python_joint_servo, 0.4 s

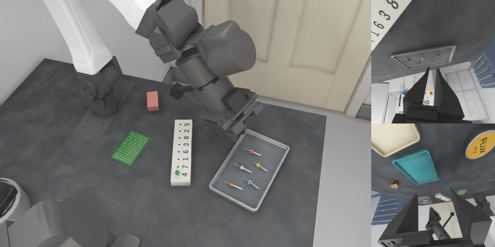R joints 45 -8 124 34 72 -32, 266 -54 85, 12 55 -83, -99 16 -4, 75. L joints 11 -11 132 22 91 -22, 383 260 67, 59 -9 -80, 46 85 24, 18. Camera 445 -138 579, -25 59 -77, 94 33 -5
right.servo_j([0.783, -0.141, 2.159, 0.601, 1.264, -0.562])
right.gripper.move(0.075)
left.servo_j([0.184, -0.184, 2.307, 0.381, 1.589, -0.392])
left.gripper.move(0.018)

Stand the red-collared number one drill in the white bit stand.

left.servo_j([0.091, -0.157, 2.372, 0.206, 1.528, -0.140])
